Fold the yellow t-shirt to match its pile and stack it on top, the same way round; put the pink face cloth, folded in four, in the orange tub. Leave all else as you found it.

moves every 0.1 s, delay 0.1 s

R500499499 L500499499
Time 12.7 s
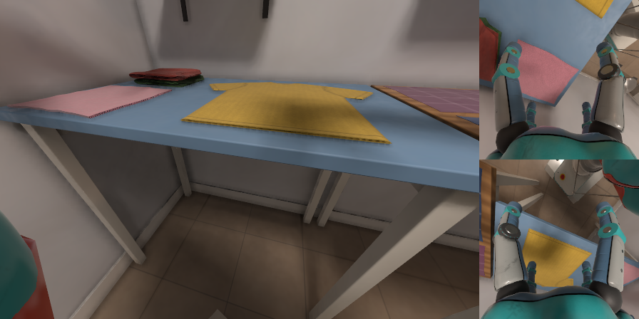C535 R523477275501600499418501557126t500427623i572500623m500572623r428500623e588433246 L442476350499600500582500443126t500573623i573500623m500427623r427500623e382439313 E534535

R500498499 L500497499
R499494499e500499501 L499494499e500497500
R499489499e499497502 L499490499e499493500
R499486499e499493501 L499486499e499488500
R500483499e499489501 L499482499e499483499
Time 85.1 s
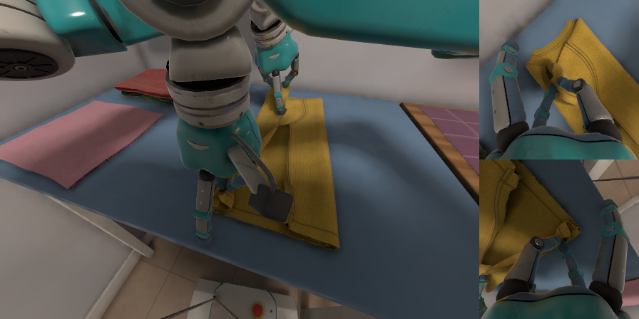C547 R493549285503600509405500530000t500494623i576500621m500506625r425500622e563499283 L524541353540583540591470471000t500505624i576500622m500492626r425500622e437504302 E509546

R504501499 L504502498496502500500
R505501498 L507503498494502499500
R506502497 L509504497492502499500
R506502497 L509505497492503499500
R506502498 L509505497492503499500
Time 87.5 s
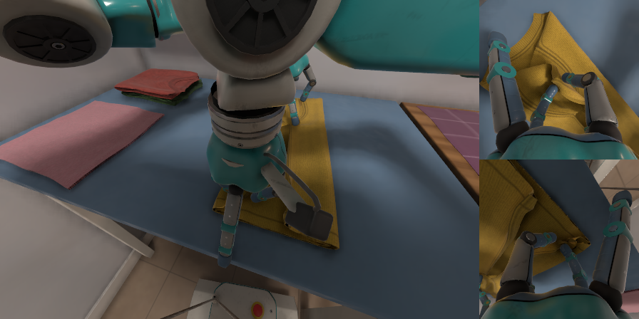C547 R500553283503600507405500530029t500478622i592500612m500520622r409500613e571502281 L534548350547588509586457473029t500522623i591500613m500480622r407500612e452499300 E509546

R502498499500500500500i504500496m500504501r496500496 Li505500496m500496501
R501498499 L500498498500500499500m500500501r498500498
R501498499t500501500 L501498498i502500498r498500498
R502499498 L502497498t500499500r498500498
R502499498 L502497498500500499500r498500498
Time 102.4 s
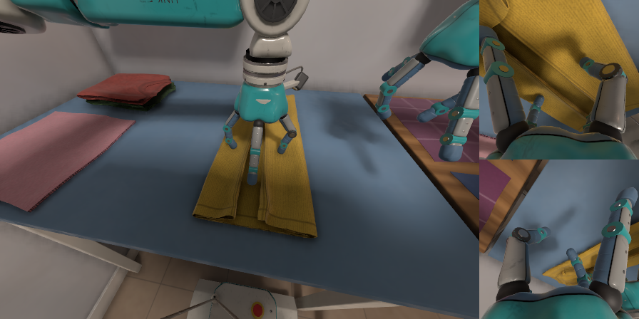C547 R562534305502600509402500518040t500474623i592500612m500527623r404500608e623474263 L506555311500600500598500483081t500547623i595500610m500453623r408500612e434495307 E509546

hold
L500499498
L499499496
L499500493
L499500492
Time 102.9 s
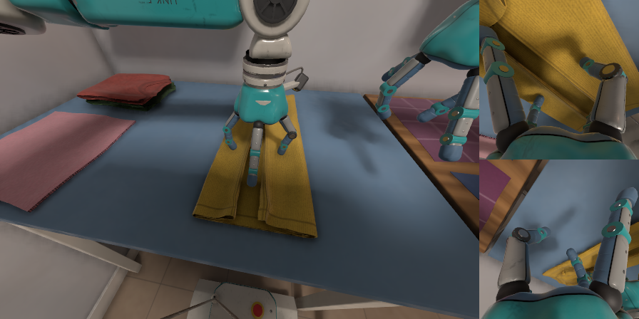C547 R562534305502600509402500518040t500474623i592500612m500527623r404500608e623474263 L505555310500600500598500483081t500547623i595500610m500453623r408500612e433495307 E509546

L498500492
L498500492
L498500491m500499500
L498500491
L498500492
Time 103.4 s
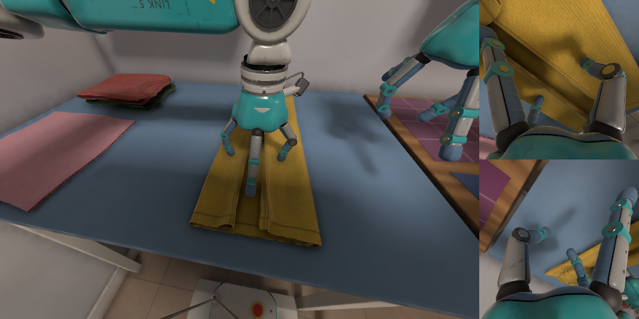C547 R562534305502600509402500518040t500474623i592500612m500527623r404500608e622474263 L505555306500600500598500483082t500547623i595500610m500452623r408500612e432496306 E509546

L499500493
L499500495
hold
hold
L500500499
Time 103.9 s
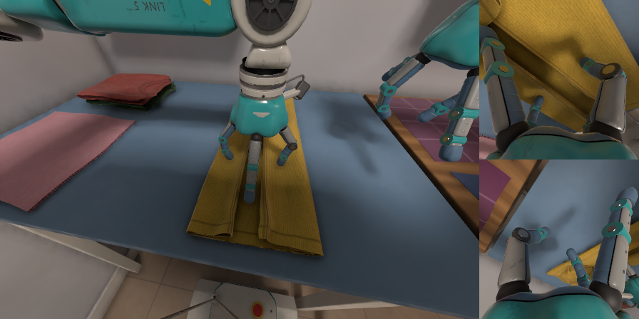C547 R562534305502600509402500518040t500474623i592500612m500527623r404500608e622474263 L504555304500600500598500483082t500547623i595500610m500452623r408500612e432497306 E509546

hold
L500500498
L500500496
L499500494
L499500491m500501500
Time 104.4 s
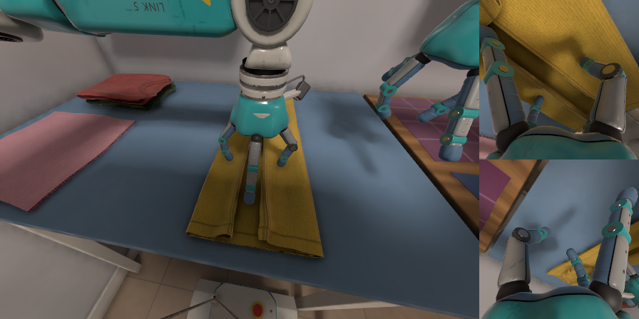C547 R562534305502600509402500518040t500474623i592500612m500527623r404500608e623474263 L504555303500600500598500483082t500547623i595500610m500452623r408500612e432497306 E509546

L499500490
L499500490t500501501
L499500489
L499500489
L499500489m500500501
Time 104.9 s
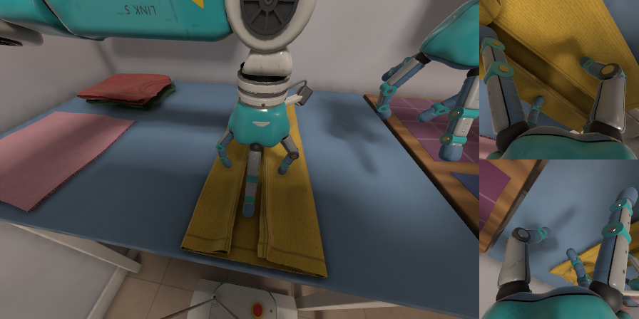C547 R562534305502600509402500518040t500474623i592500612m500527623r404500608e623474263 L504555298500600500598500483083t500548624i595500610m500452623r408500612e432498306 E509546

L498500490
L498500490
L498500490t500499499
L499500489t500498499i501500499m500505500
L499500489t500494499i499500501m500510499r498500498
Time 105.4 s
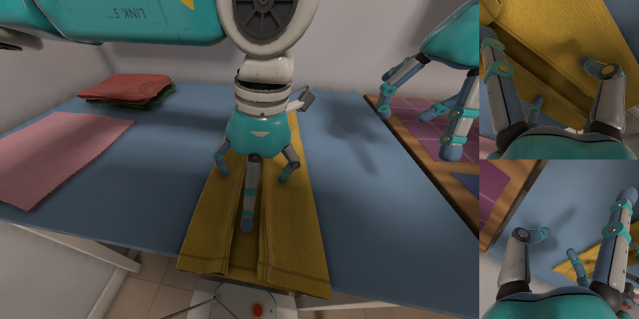C547 R562534305502600509402500518040t500474623i592500612m500527623r404500608e623474263 L503555293500600500598500483081t500547623i595500610m500453623r408500612e432499305 E509546

L499500491t500493500i496500504m500512499r501500501
L500500493i495500504m500508499r503500502
L500500495t500495500m500505500r502500501
Lm500503500r500500499
Lr501500500
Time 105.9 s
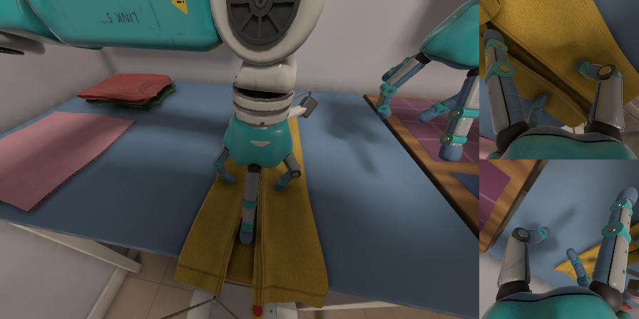C547 R562534305502600509402500518040t500474623i592500612m500527623r404500608e622474263 L502555290500600500598500483064t500540623i590500614m500463622r411500614e432499305 E509546

Lt500498500i500500499r499500500
Li501500499r499500499
Li502500498r498500498
Li503500498m500501501r497500497
Rt500496500m500504500 Lt500497500i503500498m500504500r495500496
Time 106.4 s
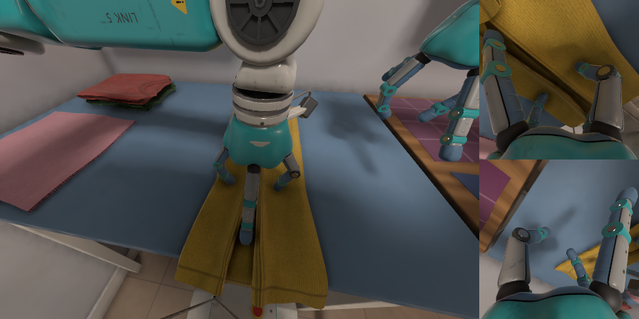C547 R562534305502600509402500518040t500474623i592500612m500527623r404500608e623474263 L502555290500600500598500483062t500539623i591500613m500463622r411500615e432499305 E509546

R500498500 L500498499t500489498i501500500m500515497r495500496
R500498501 L500496499t500480494i496500503m500528490r498500499
R499499501500499500500 L500494500t500474490m500535484r503500502
R499499501 L499492500t500479492i495500504m500527487r505500504
R499499501500498500500 L499491500500501500500t500491498i498500502m500510498r505500504
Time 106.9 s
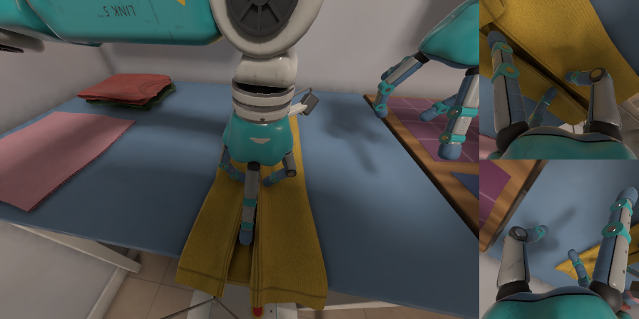C547 R562534306502600509401500517048t500470623i592500612m500531623r404500608e622474264 L502554290500600500598500483012t500517616i587500616m500492613r410500614e432499305 E509546

R499498502501498500500 L499489501t500517508i511500491m500474512r491500492
R499498503501498500500 L499488501i510500492m500471514r491500492
R499499502 L499490501t500516505
L499495500t500505501r494500494
R500499500 Lr494500495
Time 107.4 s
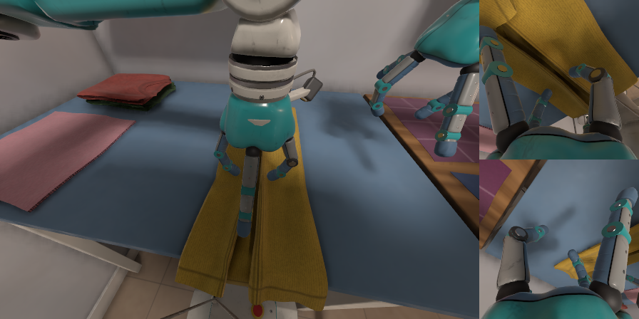C547 R561534307502600509401500514048t500470623i592500612m500531623r404500608e622474264 L502549291500600500598500482045t500529623i595500609m500471623r408500612e431496306 E509546

Li501500499m500498500
Lt500501501r497500497
L501503499t500501501
L502508499
L503511499
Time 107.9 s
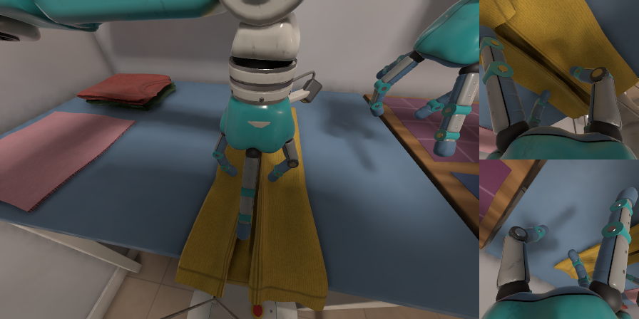C547 R561534307502600509401500514048t500470623i592500612m500531623r404500608e622474264 L502551290500600500598500482047t500530623i595500610m500470623r406500611e431497306 E509546

L503512499r498500498
L502508498r498500498
Lr498500498
L500499499r498500498
Lr498500498
Lt500502500m500499500r496500496
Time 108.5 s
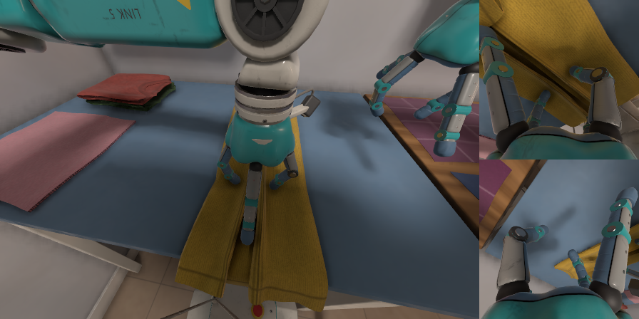C547 R561534307502600509401500514048t500470623i592500612m500531623r404500608e622474264 L503555290500600500598500482047t500530623i595500610m500469623r408500612e432499305 E509546

Lt500511500m500490500
Lt500513499m500488500
Lt500512499m500488500
Lt500507499m500491499
Lt500499500
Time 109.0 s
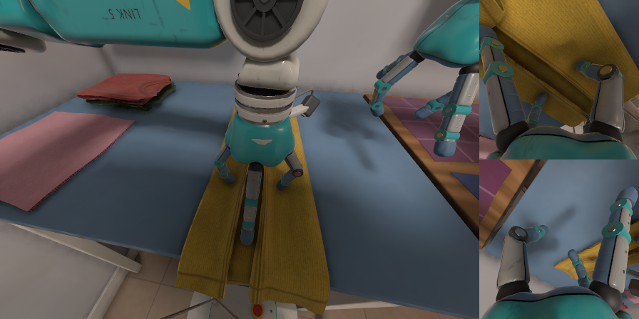C547 R561534307502600509401500514048t500470623i592500612m500531623r404500608e622474264 L503555290500600500598500482072t500544623i595500610m500458623r408500612e432499305 E509546

Lm500502499
Lt500489499i499500500m500517498r498500498
Lt500481496i497500502m500530493r501500500
Lt500479494i495500504m500532490r503500502
Lt500486496i495500504m500520494r504500503
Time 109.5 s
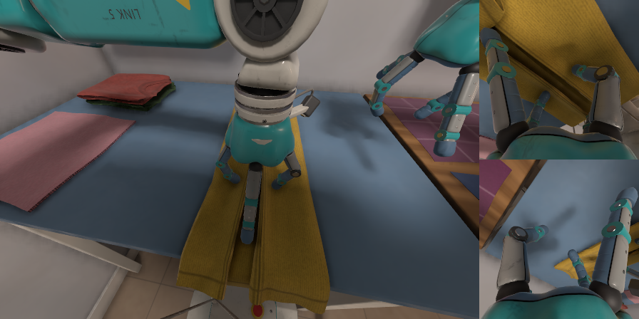C547 R561534307502600509401500514048t500470623i592500612m500531623r404500608e622474264 L503555290500600500598500482041t500530621i591500613m500475620r410500614e432499305 E509546

Lt500494500i496500503m500506500r503500502
Lt500500503i497500502m500496505
Lt500502503m500493505
Lt500502502i500500499m500495504
Lt500499502i503500497m500498503r495500497
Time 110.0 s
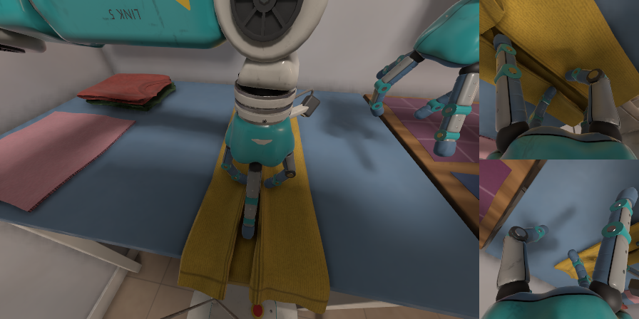C547 R561534307502600509401500514048t500470623i592500612m500531623r404500608e622474264 L503555290500600500598500482026t500522621i583500619m500483620r417500619e432499305 E509546

Lt500499501i506500496r493500495
Lt500499501i508500494m500500501r492500494
Li508500494r493500495
Li507500495r493500495
Li506500495m500499501r494500495
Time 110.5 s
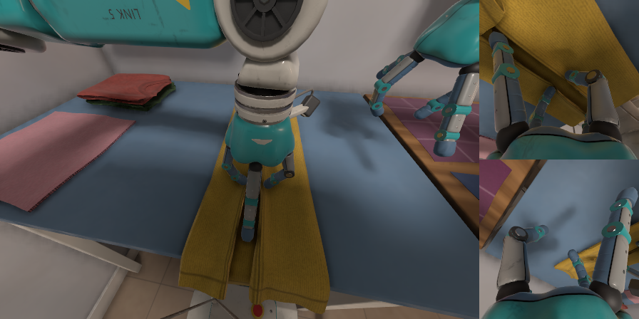C547 R561534307502600509401500514048t500470623i592500612m500531623r404500608e622474264 L503555290500600500598500482026t500521623i588500615m500482622r412500615e432499305 E509546

Li506500495r497500497
L500498500t500504500m500496501r497500497
L500496500t500512501i503500497m500487501r498500498
L500494499t500520501i503500498m500478501
R500498500501499500500 L500493499t500518500m500479500
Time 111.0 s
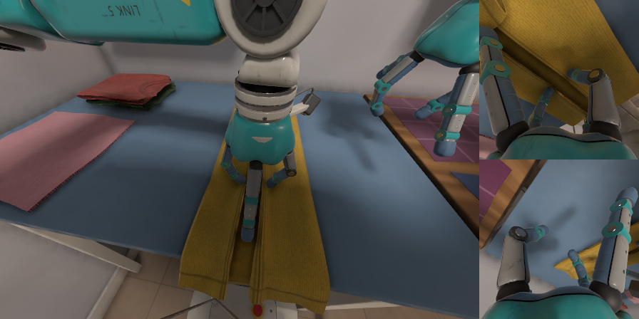C547 R561534307502600509401500514048t500470623i592500612m500531623r404500608e622474264 L503554290500600500598500482046t500531623i595500610m500472623r411500614e432498305 E509546

R499498501 L499492500m500485500
R499499501501499500500 L499490500r496500497
R499499502501499499500 L499489500
R500499502501499499500 L499489500501500500500r495500496
R499498502501498500500 L499489500501497500500
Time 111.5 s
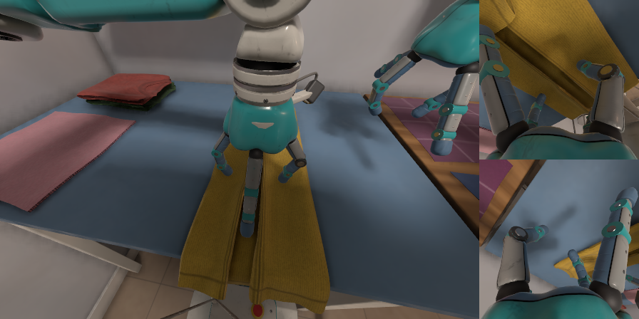C547 R561534309502599511401501513048t500470623i592500612m500531623r404500608e621474265 L503550291500600500598500482072t500543623i596500608m500458623r409500613e432496306 E509546

R498498502501498500500 L499490501501494500500r497500497
R498499503502497499500 L497491503501490499500r497500497
R498499503502497499500 L495491504502486498500
R497499503502497499500 L493491505502484498500r498500498
R496499503502497499500 L492492507502484498500
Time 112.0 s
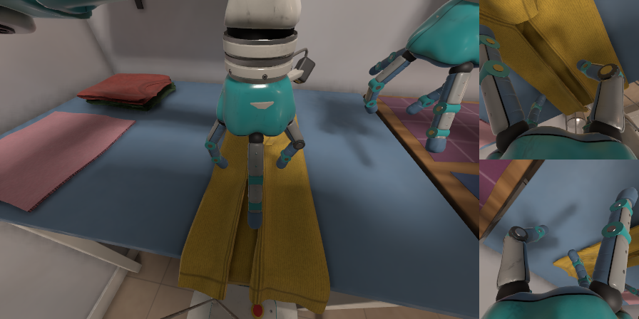C547 R560534311503599514400502507048t500470623i592500612m500531623r404500608e620474266 L501545293502600503600498503072t500543623i596500608m500457623r407500612e429495307 E509546

R496500503501497499500 L490492509502484498500
R496500503501497499500 L488492510502484498500r498500498
R496499504502497499500 L487493511503484498500
R496499504502497499500 L487493512503484498500r498500498
R495500504501496499500 L487493513502484498500r498500498
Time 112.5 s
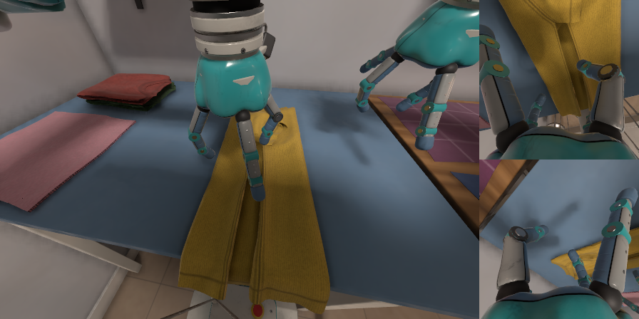C547 R558534313504598517400503501048t500470623i592500612m500531623r404500608e618475268 L495541299504600509594493533072t500543623i596500608m500457623r409500613e421495307 E509546

R495500504501496499500 L486494514502484498500
R495500504502497499500 L486494514502484498500
R495500504502497499500 L487494514502484498500r496500497
R495500504502497499500 L488495514503484497500
R494500504502497499500 L489496515503484498500
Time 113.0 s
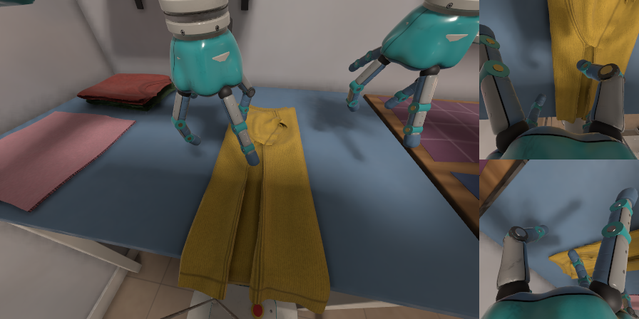C547 R555535316504598520400505495048t500470623i592500612m500531623r404500608e616475270 L488539307505599514579487559072t500543623i596500608m500457623r408500613e413494306 E509546

R494500504502497500500 L490496514502484498500r497500497
R495500505502497500500 L491496514502484498500r497500497
R495501505501497499500 L493496513502484498500r497500497
R495500504501497499500 L495497513502484498500r498500498
R496500504502496499500 L496498512502484497500
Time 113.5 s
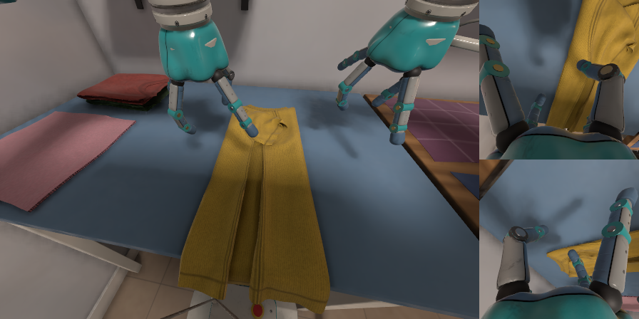C547 R553536319504597523401507489048t500470623i592500612m500531623r404500608e613476272 L483537316504598519557482580072t500543623i596500608m500457623r407500611e410495305 E509546

R496500504502496498500 L498498511502483496500
R495500504502497498500 L499498510502483495500r498500498
R495500505502497499500 L500499510502484495500r498500498e499509496
R495500505502496499500 L500499511502484494500r498500498
R495500505503496498500 L500499511502483494500
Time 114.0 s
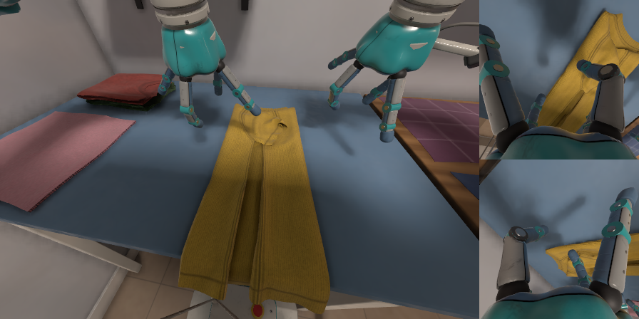C547 R550537322505596526402510483048t500470623i592500612m500531623r404500608e611477274 L483537322506597524528475593072t500543623i596500608m500457623r409500613e408498304 E509546

R495500505503496498500 L500499511502483494500
R495500505502496498500 L501499510501484494500
R495500505502496498500 L501499511501484494500
R495500505502496498500 L500499511502484494500
R495500505502497499500 L500499511502483494500
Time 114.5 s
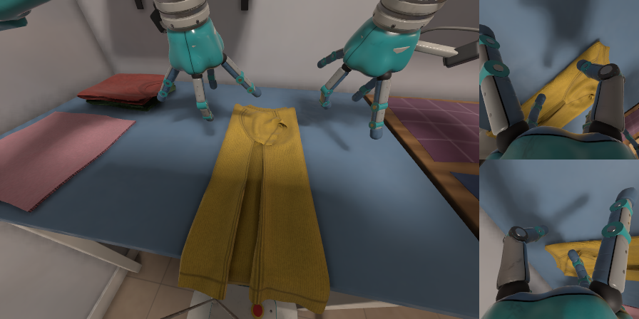C547 R547538325506595531404514476048t500470623i592500612m500531623r404500608e608477276 L483538329509595529494472596072t500543623i596500608m500457623r410500614e409501302 E509546

R495500505502497499500 L501499511501483494500
R495501505502496498500 L502500511502484494500
R495501505503496498500 L501500511502484495500
R495500505503496498500 L501500511501483494500
R495500505502496498500 L501500511501483494500
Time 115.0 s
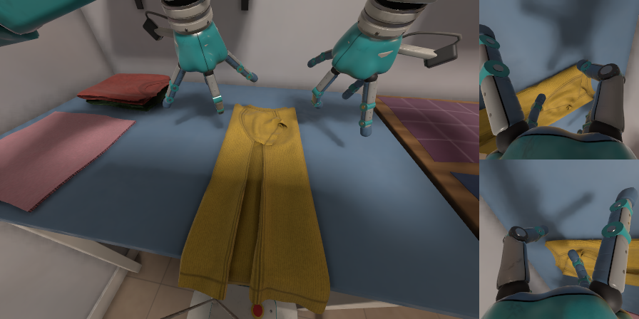C547 R545539329507593535406519470048t500470623i592500612m500531623r404500608e605477278 L484538335509594534461472588072t500543623i596500608m500457623r410500614e411504301 E509546

R495500505502497499500 L501501511502485495500
R495500505502497499500 L501500510502486495500
R497500504502497499500 L502500509501487495500
R497500503502498499500 L501500507501489496500e503501500
R497500503501498499500 L501501506501490497500e501496503
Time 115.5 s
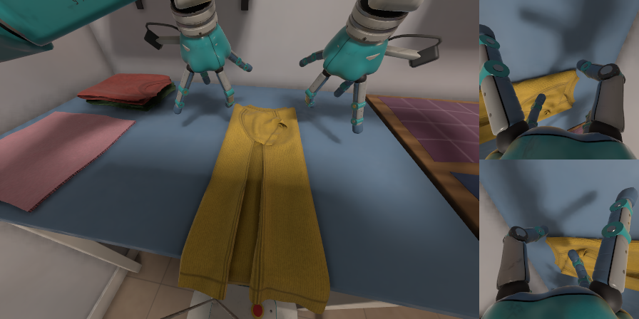C547 R543539332507592538409521466048t500470623i592500612m500531623r404500608e603478279 L485539341508592538439475575072t500543623i596500608m500457623r410500614e413507300 E509546

R497499502501498499500 L501500505501492497500e500495503
R498499501501498499500 L501499504501494498500e501497502
R498499501 L500499503501495499500
hold
L500499500500499499500
